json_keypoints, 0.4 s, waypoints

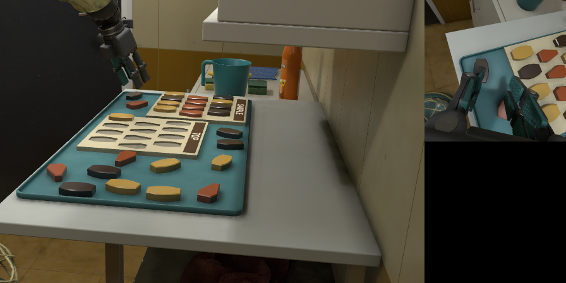R 578 217 76, 22 43 -88, 90 -44 1, 45. Camera 1108 -1146 390, -20 93 -32, 97 23 5
{"arm": {"points": [552.4, 165.3, 181.0, 549.2, 231.4, 75.8, 607.4, 203.1, 76.1]}}

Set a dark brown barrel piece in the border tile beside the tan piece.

{"arm": {"points": [553.3, 217.0, 160.1, 530.0, 279.7, 55.3, 594.0, 269.8, 55.2]}}
